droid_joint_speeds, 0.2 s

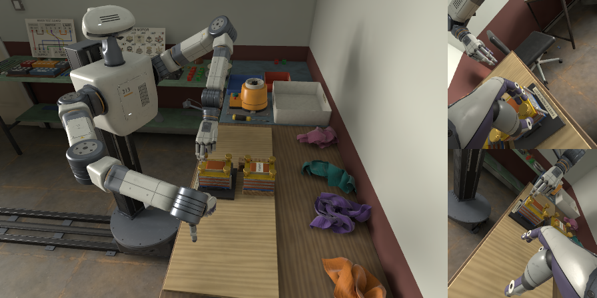R joints 91 34 -91 39 127 -101 -105, 628 -297 142, 0 1 -100, -41 91 1, 96, tips 15 -10 123, 24 103 125, 6 105 125, -10 40 66, -21 39 60. L joints 123 23 -131 114 110 -18 1, 463 -13 133, 2 -1 -100, -29 96 -2, 34, tips 15 -22 124, 24 -71 125, 6 -71 125, -10 -40 66, -21 -39 59. Torso joints 614. Base. Camera 963 -698 807, -41 68 -61, 86 50 -2

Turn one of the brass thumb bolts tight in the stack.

[0.00, -0.03, 0.00, -0.04, 0.00, -0.01, 0.00, 0.00, 0.000, 0.000, 0.000, 0.000, 0.000, 0.000, 0.000, 0.000, 0.000, 0.000, 0.000, 0.000, 0.000, 0.000, 0.000, 0.51, -0.48, -0.61, 0.14, -0.53, 0.63, 1.31, 0.64, 0.000, 0.000, 0.000, 0.000, 0.000, 0.000, 0.000, 0.000, 0.000, 0.000, 0.000, 0.000, 0.000, 0.000, 0.000, -0.001, 0.000, 0.000, 0.00]
